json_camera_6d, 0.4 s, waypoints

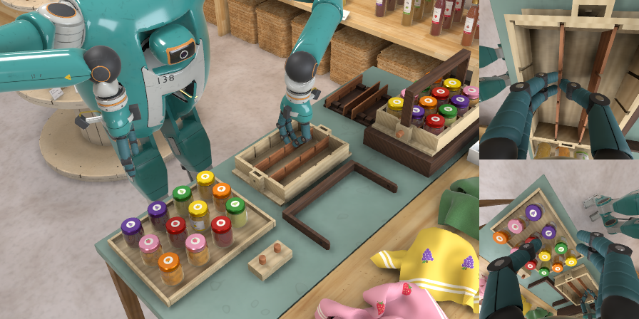R -236 0 1134, 9 75 65, -20 -63 75, 54, tips 0 -36 145, 12 35 146, -12 35 146. L 141 -49 1373, 0 70 71, 67 53 -52, 0, tips 0 8 145, 12 -7 146, -12 -7 146. Base. Camera 1711, -8 -76 -65
{"right": {"position": [-0.236, 0.000, 1.134], "rotation": [-0.975, 0.200, -0.093, -0.200, -0.625, 0.755], "gripper": 0.054, "thumb": [0.000, -0.036, 0.145], "index": [0.012, 0.035, 0.146], "middle": [-0.012, 0.035, 0.146]}, "left": {"position": [0.141, -0.049, 1.373], "rotation": [0.744, -0.477, 0.468, 0.668, 0.531, -0.521], "gripper": 0.000, "thumb": [0.000, 0.008, 0.145], "index": [0.012, -0.007, 0.146], "middle": [-0.012, -0.007, 0.146]}, "base": [0.000, 0.000, 0.000]}

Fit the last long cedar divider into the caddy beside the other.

{"right": {"position": [-0.236, 0.000, 1.134], "rotation": [-0.975, 0.200, -0.093, -0.200, -0.625, 0.754], "gripper": 0.054, "thumb": [0.000, -0.036, 0.145], "index": [0.012, 0.035, 0.146], "middle": [-0.012, 0.035, 0.146]}, "left": {"position": [0.141, -0.049, 1.373], "rotation": [0.744, -0.477, 0.468, 0.668, 0.531, -0.521], "gripper": 0.007, "thumb": [0.000, 0.013, 0.144], "index": [0.012, -0.012, 0.146], "middle": [-0.012, -0.011, 0.146]}, "base": [0.000, 0.000, 0.000]}
